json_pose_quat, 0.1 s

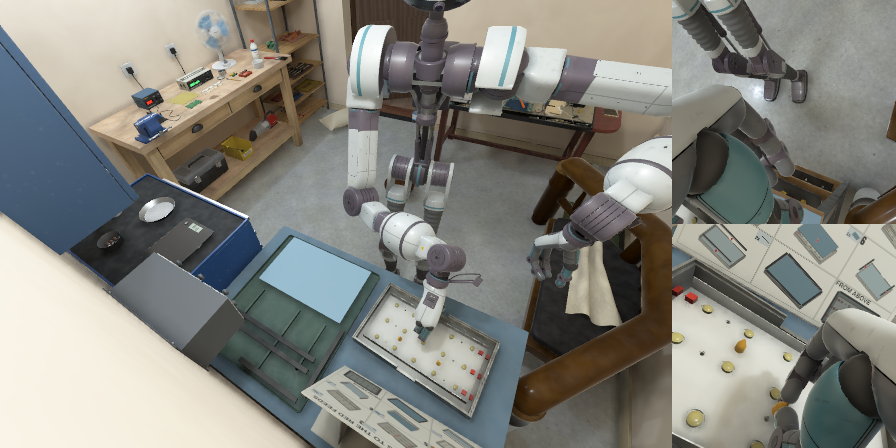R 610 171 38, 5 2 -100, 97 -25 5, 0, tips 24 44 134, 27 70 136, 9 54 84. L 417 461 204, 39 24 -89, 67 58 45, 25, tips 22 -36 153, 30 -81 154, 6 -81 155. Base. Camera 1038 142 992, -59 -33 -74, -38 92 -10
{"right": {"position": [0.610, 0.171, 0.038], "rotation": [0.009, 0.789, 0.614, 0.025], "gripper": 0.000, "thumb": [0.024, 0.044, 0.134], "index": [0.027, 0.070, 0.136], "middle": [0.009, 0.054, 0.084]}, "left": {"position": [0.417, 0.461, 0.204], "rotation": [0.131, 0.412, 0.880, 0.197], "gripper": 0.025, "thumb": [0.022, -0.036, 0.153], "index": [0.030, -0.081, 0.154], "middle": [0.006, -0.081, 0.155]}, "base": [0.000, 0.000, 0.000]}

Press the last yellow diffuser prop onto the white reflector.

{"right": {"position": [0.610, 0.170, 0.022], "rotation": [0.008, 0.788, 0.614, 0.030], "thumb": [0.025, 0.048, 0.132], "index": [0.027, 0.067, 0.134]}, "left": {"position": [0.417, 0.460, 0.204], "thumb": [0.022, -0.035, 0.153], "index": [0.029, -0.081, 0.154]}}
